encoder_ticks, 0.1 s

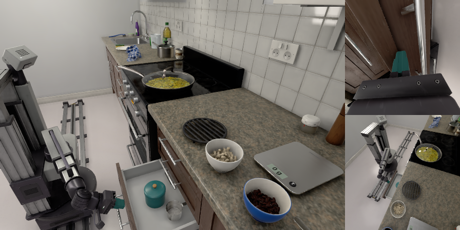R joints 75 65 65 55 -73 -166, 339 -527 74, 84 -8 -54, -53 10 -84, 0. Torso joints 176. Base. Camera 313 -1168 905, 35 79 -50, 91 -41 0
2903,65,65,2679,1218,161,0,176,0,0,2048

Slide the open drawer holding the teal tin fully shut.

2848,73,73,2665,1259,159,0,178,0,0,2048
